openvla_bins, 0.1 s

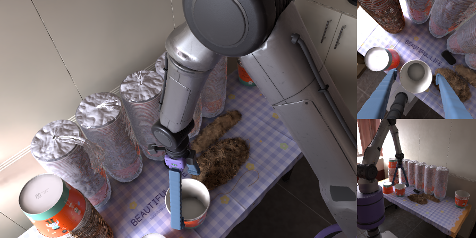R 29 279 1097, 10 63 77, 30 -76 58, 186. Camera 1181, -10 -62 -78

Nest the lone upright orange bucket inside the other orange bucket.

127 124 124 129 127 128 249
